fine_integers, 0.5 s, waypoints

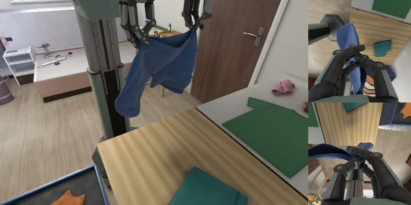R 521 -117 468, 2 0 -100, -1 -100 0, 0, tips 0 2 142, 23 -10 141, 0 14 150, -23 -9 141. L 518 105 472, 2 0 -100, 100 0 2, 0, tips 0 -3 140, 23 4 141, 0 -17 149, -23 4 142. Base. Camera 910 -364 594, -65 48 -59, 60 80 0
52050,-11686,46813,-31372,198,-263,0,0,235,14163,2303,-983,14139,0,1444,15041,-2303,-852,14106,51814,10534,47165,22141,22083,144,0,0,-349,13992,2303,392,14142,0,-1731,14941,-2303,380,14171,0,0,0

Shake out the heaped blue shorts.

50655,-11703,45154,-31398,150,-170,0,0,1605,13267,2303,-998,14136,0,-917,14048,-2303,-923,14053,50411,10649,45505,22212,22098,105,0,0,-1365,13370,2303,311,14133,0,564,14036,-2303,374,14178,-6,-23,0
